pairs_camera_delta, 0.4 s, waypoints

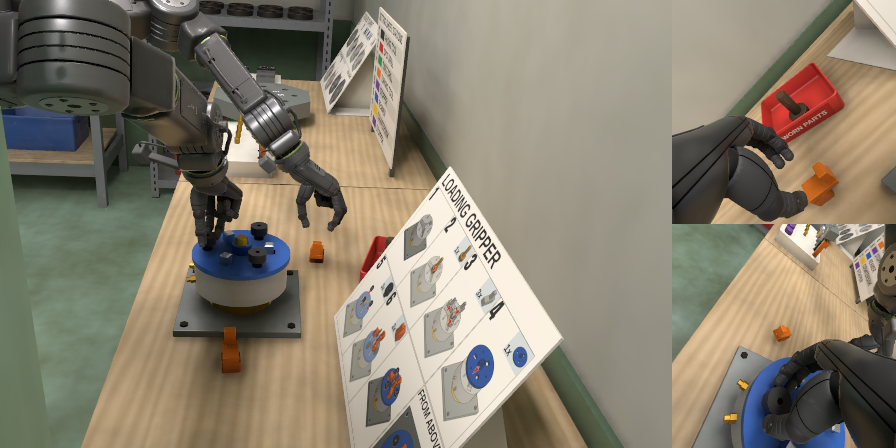R -198 17 1018, -10 96 26, 22 -23 95, 28, tips 11 18 105, 20 59 105, 5 59 105, -8 35 48, -18 35 43. L -31 -2 1193, -7 90 43, -100 -7 -2, 32, tips 13 -17 104, 20 -61 105, 6 -62 105, -8 -34 56, -18 -33 50. Base. Camera 1447, 7 -90 -43

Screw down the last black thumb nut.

R: position x=+1 y=+1 z=-2 rotation rx=+4.2 ry=-52.4 rz=-24.0 grip=-7 thumb thumb_x=+2 thumb_y=+5 thumb_z=+0 index index_x=+0 index_y=-4 index_z=+1 middle middle_x=+0 middle_y=-4 middle_z=+1 ring ring_x=+0 ring_y=-1 ring_z=+7 little little_x=+1 little_y=-2 little_z=+7 | L: position x=+1 y=+1 z=+0 grip=+1 thumb thumb_x=+0 thumb_y=+0 thumb_z=+0 middle middle_x=+0 middle_y=+0 middle_z=+0 ring ring_x=+0 ring_y=+1 ring_z=-1 little little_x=+1 little_y=+0 little_z=+0 | base forward=+0 left=+0 turn_left=+0.0
